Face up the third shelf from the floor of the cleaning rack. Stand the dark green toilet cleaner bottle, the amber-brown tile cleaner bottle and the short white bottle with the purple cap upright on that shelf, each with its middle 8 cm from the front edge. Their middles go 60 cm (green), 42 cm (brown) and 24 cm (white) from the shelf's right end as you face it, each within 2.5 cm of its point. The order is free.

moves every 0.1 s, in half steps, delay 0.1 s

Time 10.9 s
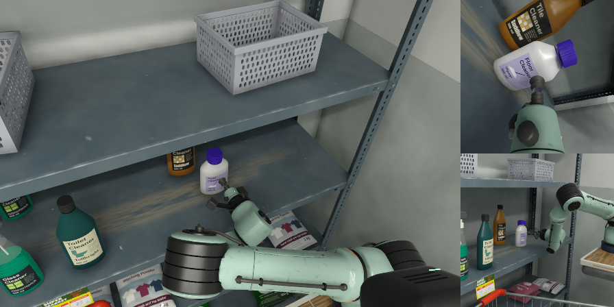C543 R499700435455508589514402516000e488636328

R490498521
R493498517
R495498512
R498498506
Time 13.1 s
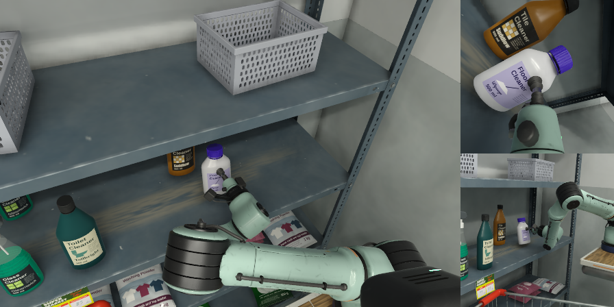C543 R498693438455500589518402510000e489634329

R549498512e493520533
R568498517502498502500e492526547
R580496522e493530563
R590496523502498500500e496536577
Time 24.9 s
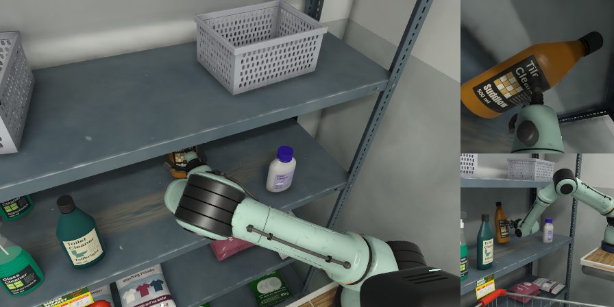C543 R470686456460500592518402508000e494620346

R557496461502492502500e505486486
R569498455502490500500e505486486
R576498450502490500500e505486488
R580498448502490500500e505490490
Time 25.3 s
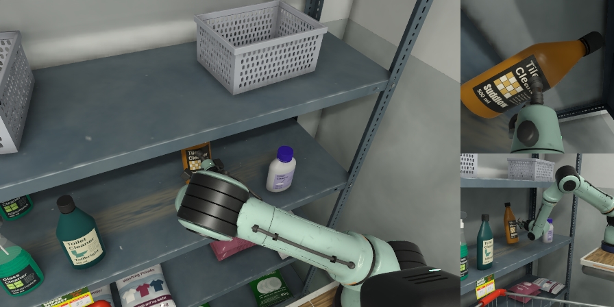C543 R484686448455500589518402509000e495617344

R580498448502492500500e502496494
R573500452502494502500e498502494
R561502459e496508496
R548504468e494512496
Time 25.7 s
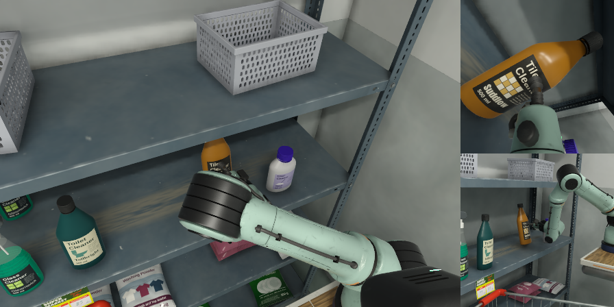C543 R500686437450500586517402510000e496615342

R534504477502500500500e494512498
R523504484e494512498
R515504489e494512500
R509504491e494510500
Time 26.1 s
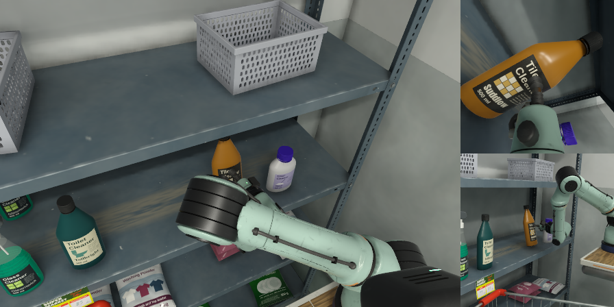C543 R507688432449500586517402510000e495617341

R506506494e494512500
R506508494e494514500
R506508494e494514500
R507508489e494512498
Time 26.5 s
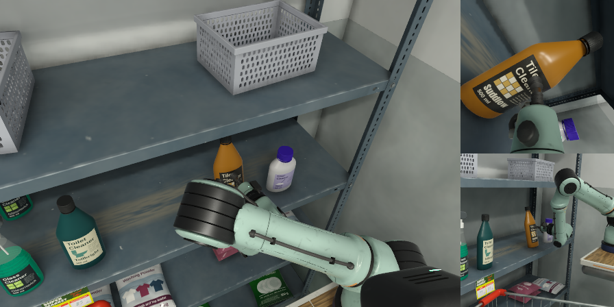C543 R508690431449500586517402510000e494620341

R509510485e494514496
R511514483e494516494
R511514481e494518494
R511514483e494516494
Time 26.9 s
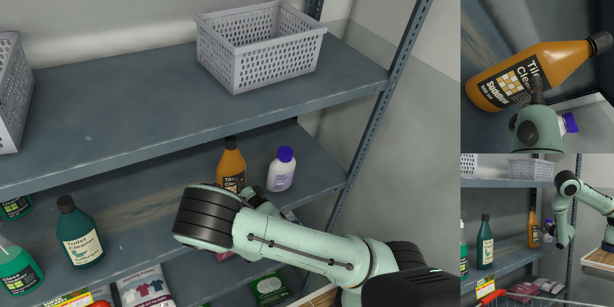C543 R510691427450499586518402509000e493622341

R509512487e494516496
R505508492
hold
R500504500
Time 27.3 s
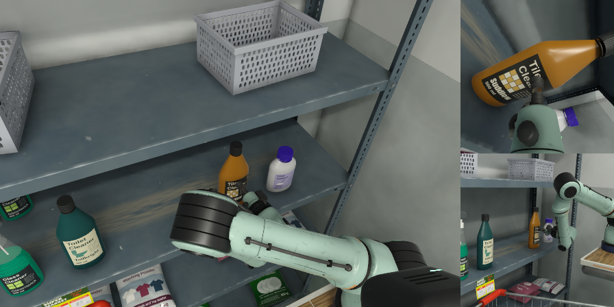C543 R512693425450499586518402509000e492624340

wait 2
R496498504
R495492510
R493482515
R493476515
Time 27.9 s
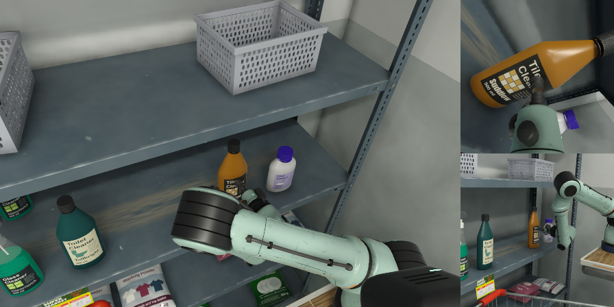C543 R511692426449500586517402510000e492623340

R493478513
R495484510
R496488506
R498490504
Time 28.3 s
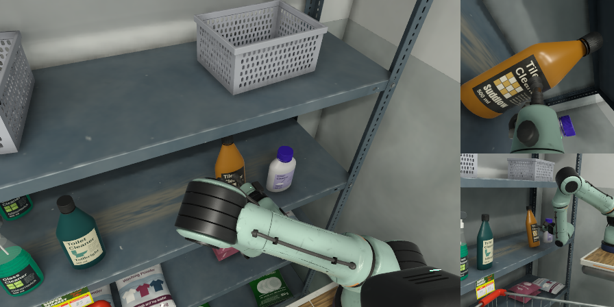C543 R509688429449500586517402510000e494618341

R498490504
hold
hold
R502496500
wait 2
R498492504
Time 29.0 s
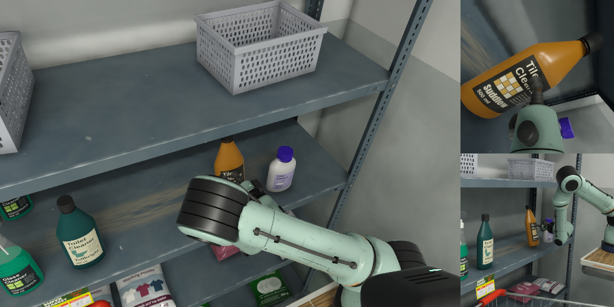C543 R508687430449500586517402510000e495617341

R495490508
R494498506e498504498
R496508502e494514498
R500510498e494514500
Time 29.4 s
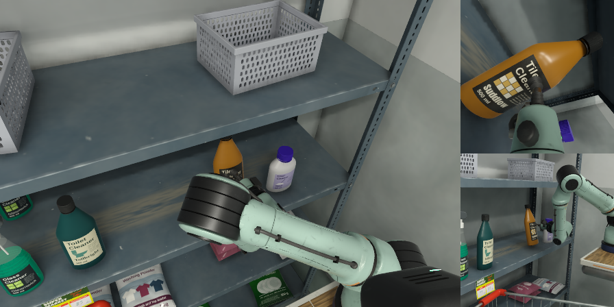C543 R507687431449500586517402510000e495616341

R504508496e494512500
R506508494e494512498
R506508494e494512498
R507506489e494512498
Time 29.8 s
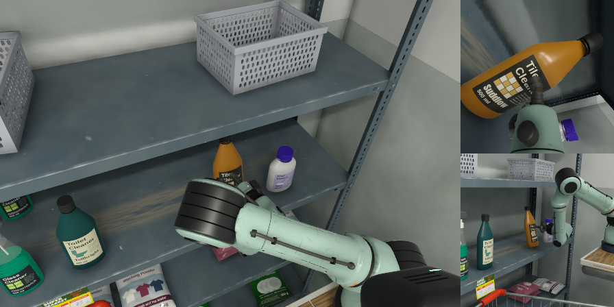C543 R507690431450500586517402510000e494619341

R509510485e494512496
R511512483e494514494
R513514483e494516494
R511512483e494516494
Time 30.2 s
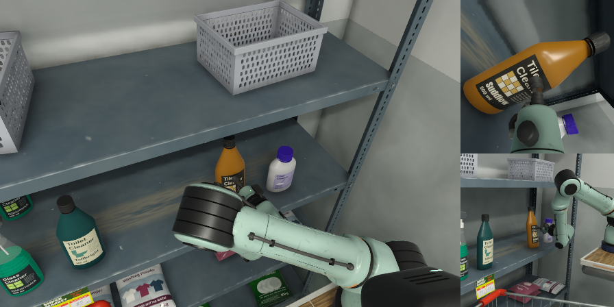C543 R509691428450499586518402509000e493621340

R509512487e494514494
R506508494
hold
hold
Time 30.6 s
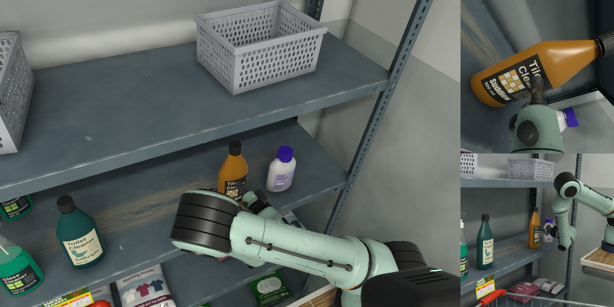C543 R511693425450499586518402509000e492624339

R500506500498500498530
hold
R500504502
hold
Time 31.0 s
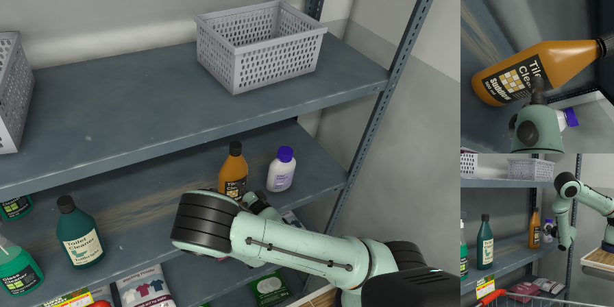C543 R511693424450500586517402510000e492624339

hold
hold
R502498496
R505498484
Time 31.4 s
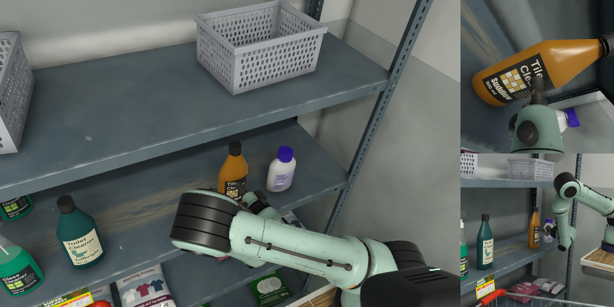C543 R511693425450500586517402510040e492624340

R504498468500500502500
R493498456498500506500
R476498450495500508500e511476455
R452498448493500513500e518462446
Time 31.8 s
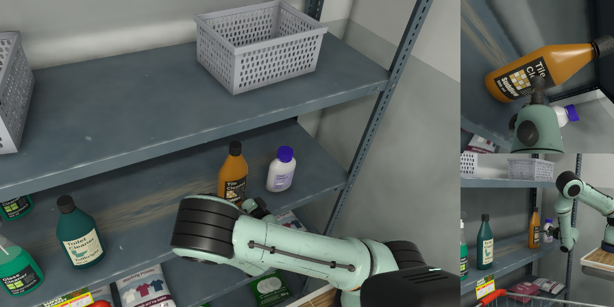C543 R510694417450500586520403511040e493623336

R430498445489500517500e526454450
R419498442488500521500e529452456
R417498440488500521500e527458462
R415498440488498521500e524466468
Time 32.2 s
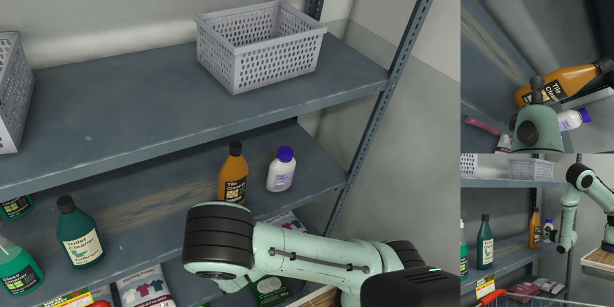C543 R494694405450500586533407519040e498613325

R415498440488498521500e520474472
R417498442490498521500e516480477
R415498442490498521500e513486481
R415498442488500521500e509492483
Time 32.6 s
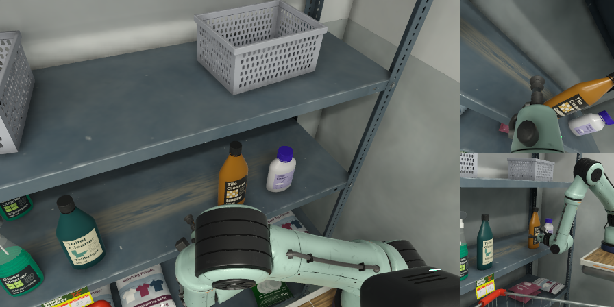C543 R475694392449500586547416527040e503607318

R417498440488500521500e507496483
R417498440488498521500e503502486
R415498442488498521500e499506486
R415498442488498521500
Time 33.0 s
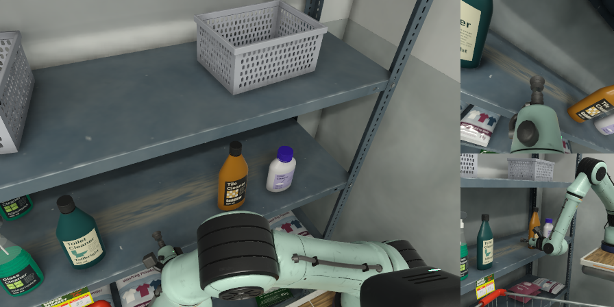C543 R456694378449500586559428535040e504606315

R417498442488498521500
R417498442488498521500
R419496444489498519500
R430498449491498517500
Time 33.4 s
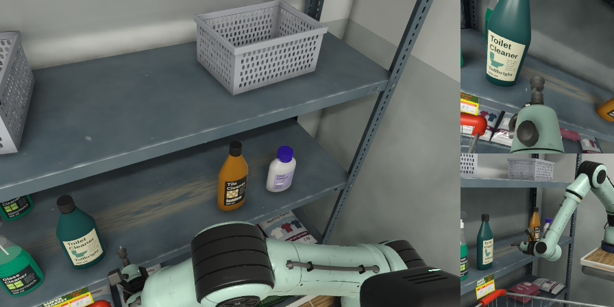C543 R437694365448500585569442542040e502610313

R445498458491498515500
R462498471493498511500
R477498484496500506500
R487496491498500504500
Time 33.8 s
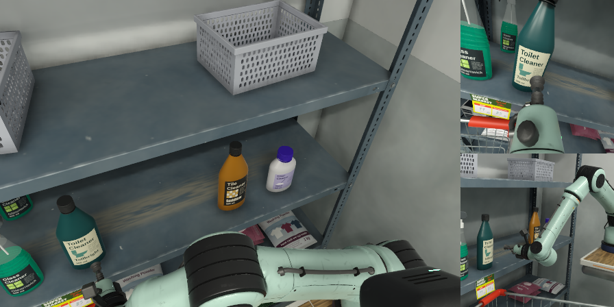C543 R426694357447500585574451546040e500615311

R496496494
R500498496
R502498498
hold
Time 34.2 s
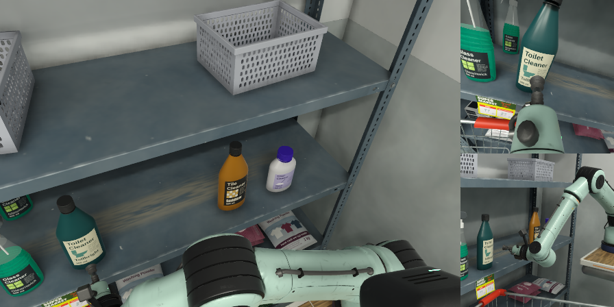C543 R424694356447500585575452546040e500616311

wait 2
R497496510500500502460
R488494523e496506506
R479494538e493508513
R473494546
R475494546
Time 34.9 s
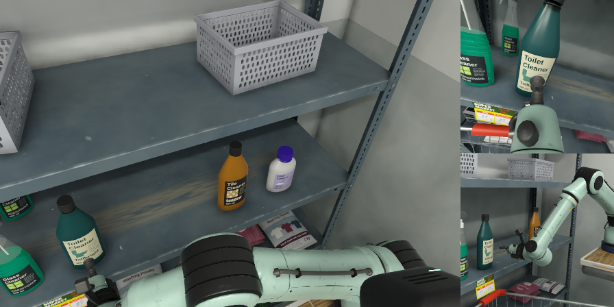C543 R421693361447500585575453546000e498617313

R479496540
R484496531
R490496521
R493498515
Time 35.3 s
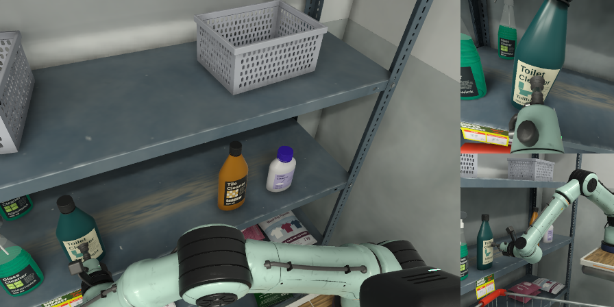C543 R415693370447500585575453546000e496619318

R495498512
R496496506
R500496502
R504490498
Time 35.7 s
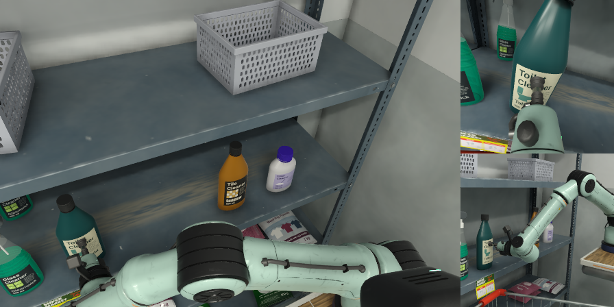C543 R414693372447500585575453546000e495620320

R506482496
R506476494
R505474492
R505476492
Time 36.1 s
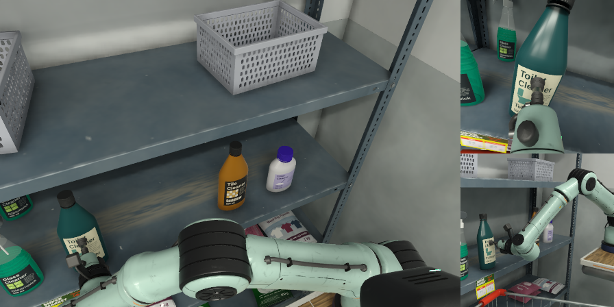C543 R414690372447500585575453546000e496618320

R506480496
R504484498
R504486498
R504490498
